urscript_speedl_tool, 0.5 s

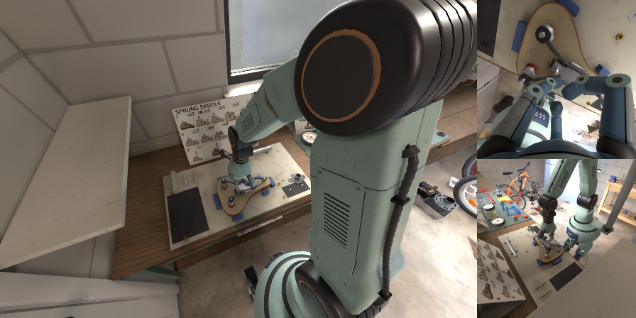R 1 576 346, -5 100 -4, 92 6 38, 10, tips 0 3 146, 15 9 110, -16 9 110. Base. Head -22 51. Camera 709, 0 77 63, 100 0 0

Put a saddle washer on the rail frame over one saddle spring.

speedl(in_tool([0.019, -0.050, -0.009, 0.02, 0.06, -0.07]), a=5)
rq_move(239)
set_thumb([0.000, 0.002, -0.001])
set_index([0.000, 0.000, 0.000])
set_middle([0.002, -0.002, -0.008])
set_base([0.000, 0.000, 0.000])
set_head([0.00, 0.00])
